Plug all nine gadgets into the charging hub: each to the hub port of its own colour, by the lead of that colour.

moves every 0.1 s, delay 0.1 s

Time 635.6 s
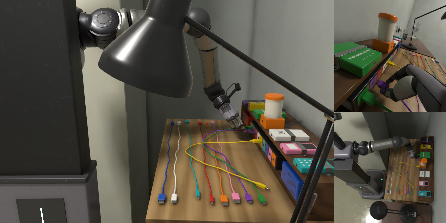C515 R572583488559581493490498401005t514527605i513552606m505537553r492536547e525489479

R500499501
R502499500499498499500
R504499500t500508498i501490497
R505499500
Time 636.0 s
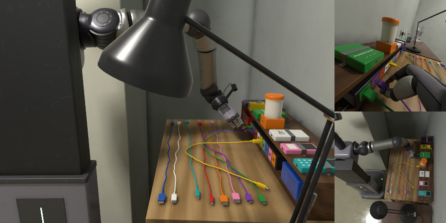C515 R572583489562579494498495400005t514527605i513552606m505537553r492536547e525490479

R505499500
R503499499
hold
R501499500t501509497i502489496
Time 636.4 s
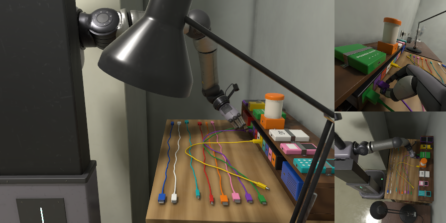C515 R574583489562579494498495400005t513526605i513552606m505537553r492536547e525491479

Rt501511497i502487496
Rt502513496i503486495
Rt502515495i503485494m500500499
R501500500502500500500t503524490i505476489m500500501r500500501
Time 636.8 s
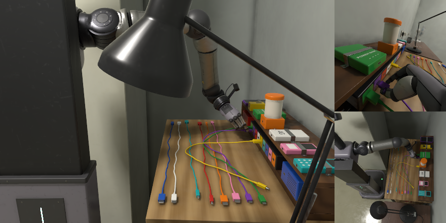C515 R574583488561579494498494400005t513526605i513551606m505537553r492536547e525491479

R503500500505500499500t505535481i507466479
R504501501t505536479i508464477m500501500
R505501502500499500500t505536480m500500499r500500499
R506502504494499500500
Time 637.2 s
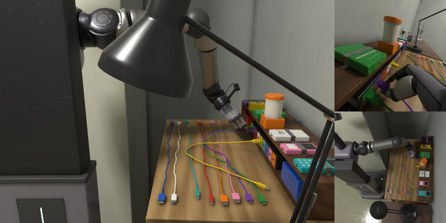C515 R574583488562579497497498400003t513528604i513551605m506538554r492536548e525489479

R507502504490499500500
R508500502
R507497500500500500500e501498504
R506496499506500499500t504533481
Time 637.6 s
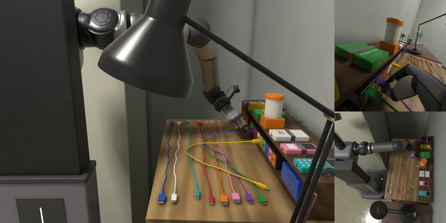C515 R575584489561579491498490400003t514529604i513552606m506538553r492536547e526498474

R505497499510500499500
R504499500
R504501501502500499500e500499503
R505502502495500500500
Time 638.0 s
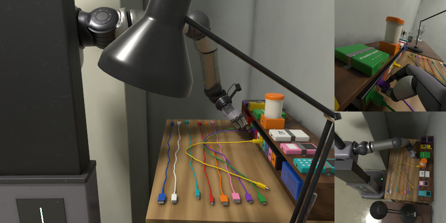C515 R576583489561579496498497400003t513529604i513552606m506537553r492536547e525490479

R505502502490500500500
R503502504492499501500e499509511
R503500503499499500500e495489523
R503497500504499499500e494478524
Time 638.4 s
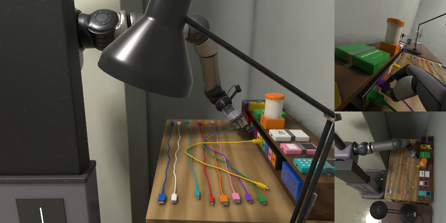C515 R576584489561579491497490400003t513529604i513552606m506537553r492536547e525495479

R500497499505500499500
R499498498
hold
Rt505532482i509462476
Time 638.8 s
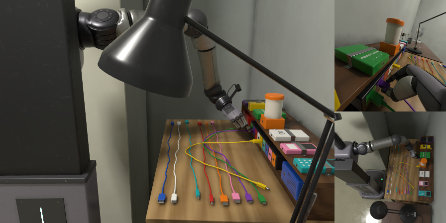C515 R576583489561579494497494400002t513530604i513552606m506537553r492536547e524489485

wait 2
Rt502518493i504478491
Rt499500500i500500501
Rt500499500i500502500
Rt500498500i499502500
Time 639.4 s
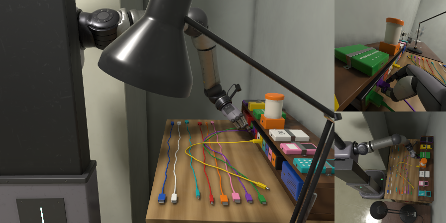C515 R576583488562579494497494400004t513529604i513553606m506537553r492536547e524489485

Rt501497500i500503499
Rt500495500i500503499m500500502r500499502
Rt500495500m500498503r500499504
Ri500500499m500498506r500500505
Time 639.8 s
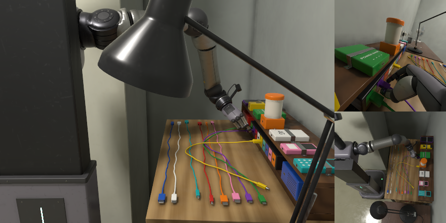C515 R576583488562579494498494400009t513525604i513557606m506537553r492536547e524489485

R495493501i500499500m500499506r500499505
R489483501m500500505r500499504
R483475494499496503500m500501503r500499504
R480473480498489508500
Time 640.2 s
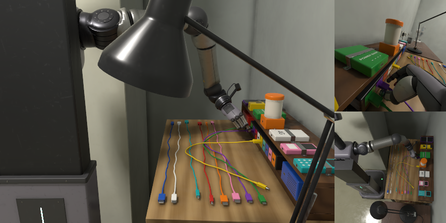C515 R575582489562579494498494400011t513522604i513557605m506536560r492534553e523487486

R479478459496481516500m500501501
R480485440494473523500m500501501
R480492427492468528500
R479495421491465530500
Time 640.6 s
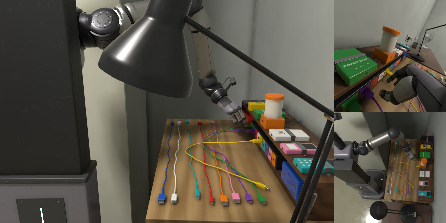C515 R569575480551586502517492402012t513522604i513557605m506536561r492534556e519471489

R477498420488464531500
R476499420485464530500e502494484
R475502422480464527500e507504484
R476503425476464523500e510513484
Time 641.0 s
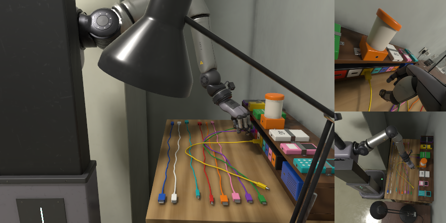C515 R562575455519598505556493417012t513522604i513557605m506537562r492534556e517464486

R477505430473463519500e512522491
R478506433471462517500e513529492
R478507435470462515500
R478507435470462514500
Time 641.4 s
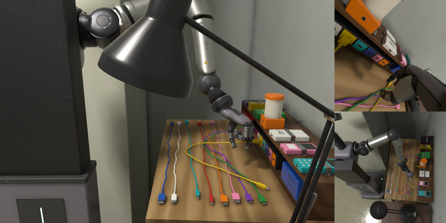C515 R553576431498598480585492448012t513522604i513557605m506537562r492534556e520470482

R478508438472465513500
R480510442475469511500
R482515450481476508500
R486521460489485505500
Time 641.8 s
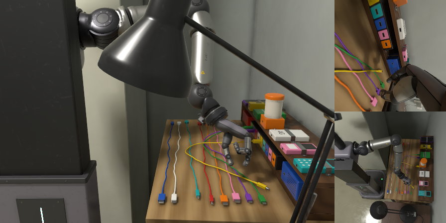C515 R547579410497586450599496488012t513522604i513557605m506537562r492534556e524482477

R490520472
R494514485
hold
R498501499
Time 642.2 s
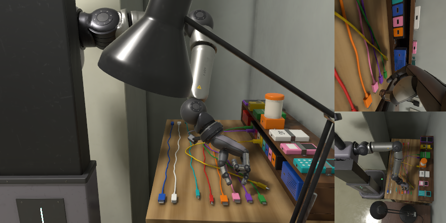C515 R543585398501581442600500501012t513522604i513557605m506537562r492534556e526492470

hold
hold
R499505501499500500500
R499512501
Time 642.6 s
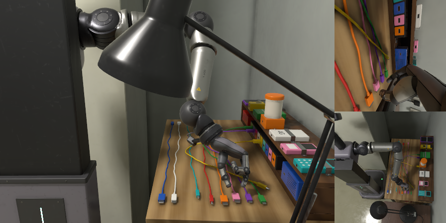C515 R543585398501581442600500501012t513522604i513557605m506537562r492534556e526493469

R499517502
R499518502499501499500
R499513502
R499507501
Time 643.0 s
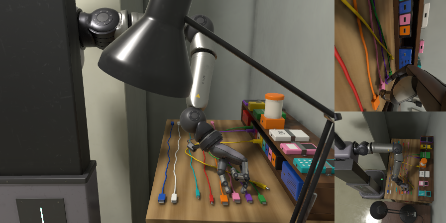C515 R543590398501581441600500501012t513522604i513557605m506537562r492534556e526495467

R499502501500500500500
hold
hold
hold
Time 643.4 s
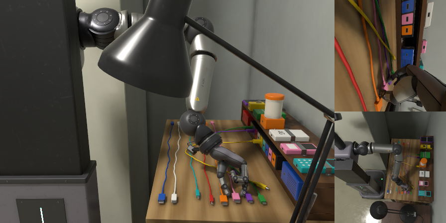C515 R543592398501580441600500501012t513522604i513557605m506537562r492534556e526496466

hold
R500500501t500501501i500497500
R500502501501500500500t500504500i500495500
Rt500504500
Rt500505500i500495500
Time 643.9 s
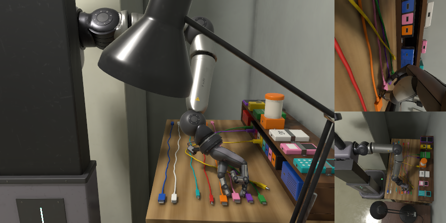C515 R543592398501581441600500501010t512523605i513554605m506537562r492534556e526497466

Ri501494500
R499500501t500504500i501493500
R497491501500499501500t501504499i501494498
R493480501500497501500t501511496i502488495m500500498r500500498
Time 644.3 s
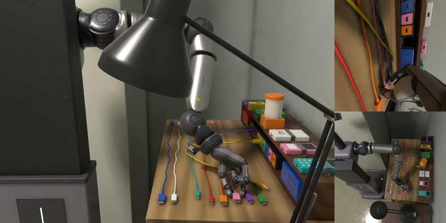C515 R543592398501581441600499501007t512525605i513552607m506537562r492534556e526497466

R482471503500487500500t502515495i503485494m500500497
R469467506500478500500t501510497i501491497r500500497
R458467508500469500500t501508498i501493498m500500497
R452467509500465500500t501509497i501491497r500500498
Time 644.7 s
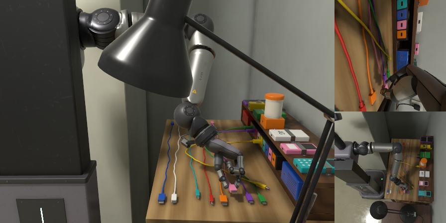C515 R539585399507581441599500512005t512526604i513550605m506537559r492534554e526494468

R451468510500464500500t501511496i502489496m500500497r500500498
R455469513500463500500t501513496i502488496r500500498
R472473519500463499500t501515496i502486495m500500497r500500498
R493478527501464499500t502516495i503485494r500500498
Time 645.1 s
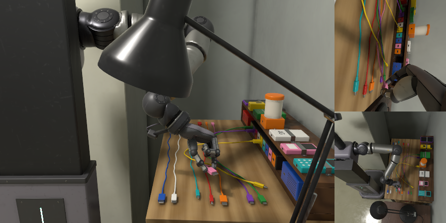C515 R525575402528581448588501548005t512526604i513550605m506537556r492534551e526497464

R518486534501466500500t502517494i503484493m500500498r500500498
R538494540500469500500m500500498r500501498
R550501543500471500500t502514495i502487495m500501498
R554507544500473500500t501509498i501492498r500501499
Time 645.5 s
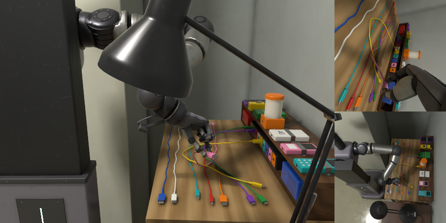C515 R528570412545581463563500577005t512527604i514550605m506537554r492534549e526496464

R555513544500475500500t501507498i500493498e499486516
R554518542500477500500r500501499e499489510
R551519538500479499500m500500501
R546519532500480499500t502509498i502491497
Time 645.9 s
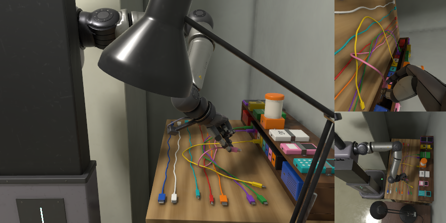C515 R546573426554581477539500592006t512526604i513551605m506538552r492535548e526491470

R540517525500481499500t502511497i502489496
R534516519500482500500t502509497i502491497
R530514513500483500500t501508498i500493498
R526512509499484500500
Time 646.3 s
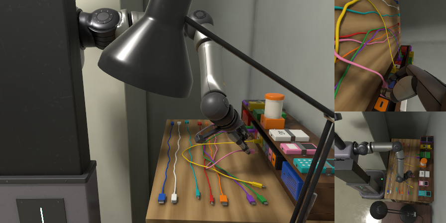C515 R561580435558581490518500598006t513526604i514551605m506538553r492536547e526492469

R518508506
R509504503500494500500
hold
hold
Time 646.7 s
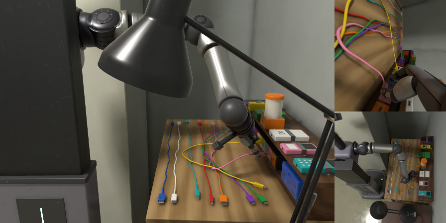C515 R568583437559581497504500600006t513526604i513551605m506538553r492536547e526496466

hold
R499499501
hold
hold
R499499502
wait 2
R501499501
R503499501
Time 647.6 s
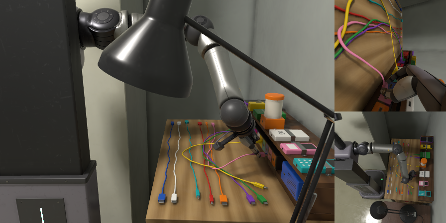C515 R568583438559581498503500600006t513526604i513551605m506538553r492536547e526496466

R505499501499500499500
R505499501
R505499501
R505499501
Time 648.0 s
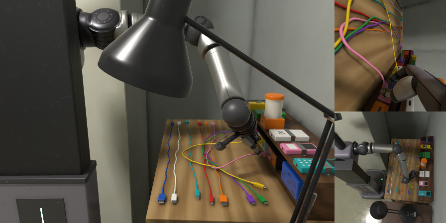C515 R569583438559581498503500600006t513526604i513551605m506538553r492536547e526496466

hold
Ri501491498
Rt500510497i502490497
R502500501t500512496i502488496
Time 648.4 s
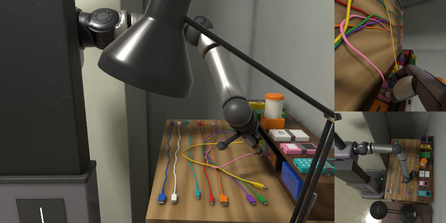C515 R570583438559580497503501600006t514526604i513551606m506538553r492536547e526496466

Rt500514496i502487495m500500499
Rt500515495i502486495
R502499500502500500500t501525490i504476489m500499500
R504500499506500500500t503535481i507467480
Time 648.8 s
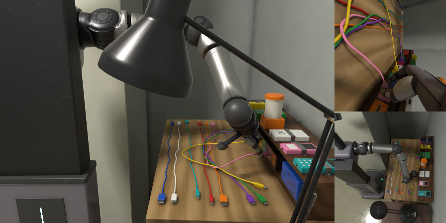C515 R570583438559581497503501600005t514526604i513550605m506538553r492536547e526496466

R505500498t503535480i507466479
R506501499500500500500t504536480i507466478
R507501501494500500500t503535481i507465478m500501500
R507502502489500500500
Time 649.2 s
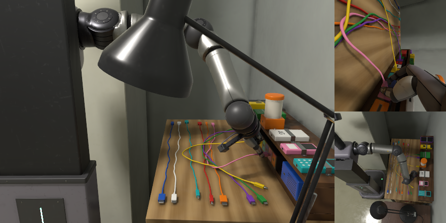C515 R571583437559581501504496600003t514528604i514550605m506537553r492536547e526498464

R508500501
R507498500499500499500
R507497499506500499500
R507498498510500499500
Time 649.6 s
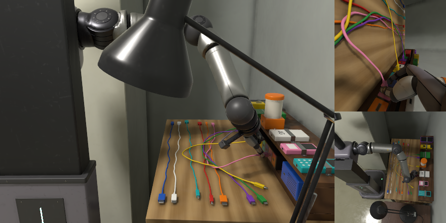C515 R571583438558581494503504600004t516528604i514550605m506538553r492536547e526496466

hold
R506503500500500499500
R507504501494500499500
R507504502490500499500
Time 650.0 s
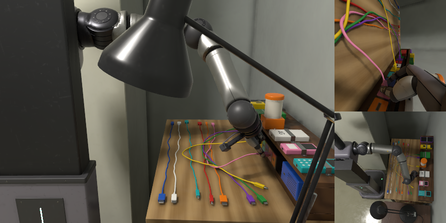C515 R572583437559581501503496600004t516528604i514550605m506538553r492536547e526498463

R507502501
R507499500499500499500t499534481
R505498499503500499500
R502498500
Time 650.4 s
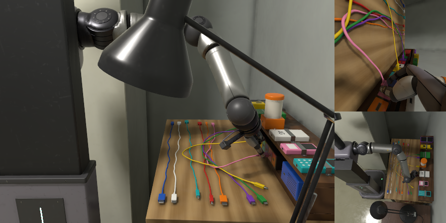C515 R572584438559581495503504600004t517528604i514550605m506538553r492536547e526496466

R501499500
R501499501
hold
hold
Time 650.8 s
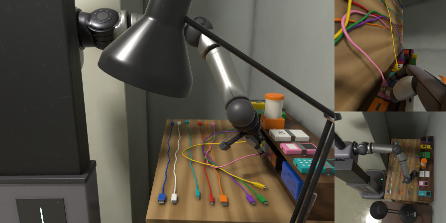C515 R572583437559581497504501600004t516528604i513550605m506538553r492536547e526497465

hold
hold
R501500501t498522491i504476489
R499500502500501500500t500504499i501496499
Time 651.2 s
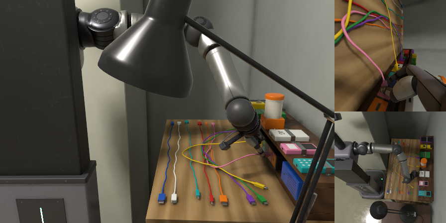C515 R572583438559581497504501600004t516528604i513550605m506538553r492536547e526497465

R496500502501503500500t500499500i500501500
R493501503501505500500t500498500i499502500
R490502503t500497500i499503500
R488502502500503500500t500497500i500503500
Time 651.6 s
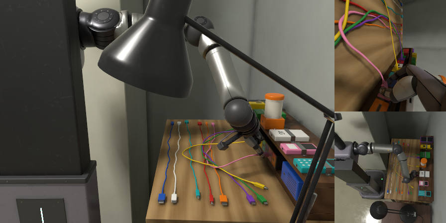C515 R571584438559581496507500600008t515525604i513553606m506538553r492536547e526496466

R490501502t500497499
R493500501t500499500m500500501r500500501
R496500501t499500500m500499504r500499504
Rt498500501m499500505r500498505
